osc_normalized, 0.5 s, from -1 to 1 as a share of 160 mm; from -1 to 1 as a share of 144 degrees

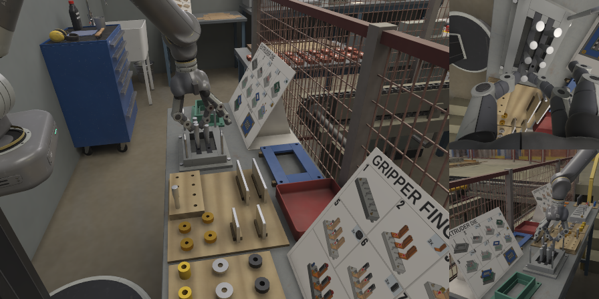R 550 98 993, 6 1 -100, 100 4 6, 10, tips 0 -18 176, 30 94 176, 0 15 178, -30 95 176. Base. Camera 340 -745 1427, 29 80 -53, 93 -36 -4

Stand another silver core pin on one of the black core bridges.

[-0.002, -0.002, -0.063, 0.000, 0.000, 0.000, 1.00, 0.000, 0.000, 0.000, 0.000, 0.000, 0.000, 0.000, 0.000, 0.000, 0.000, 0.000, 0.000, 0.000, 0.000, 0.000]
